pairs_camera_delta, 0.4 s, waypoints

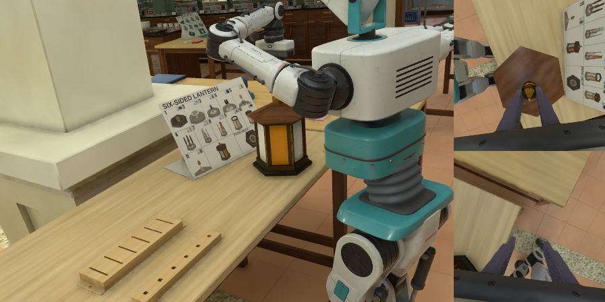R 513 -173 1652, 11 92 38, 94 2 -34, 62. L 172 -209 1489, 11 92 38, -71 -20 67, 29. Base. Camera 1502, -11 -92 -38

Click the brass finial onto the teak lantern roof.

R: position x=+0 y=+0 z=+0 | L: position x=+1 y=+8 z=+4 rotation rx=-0.1 ry=+0.0 rz=+0.0 grip=-11 | base forward=+0 left=+0 turn_left=+0.0
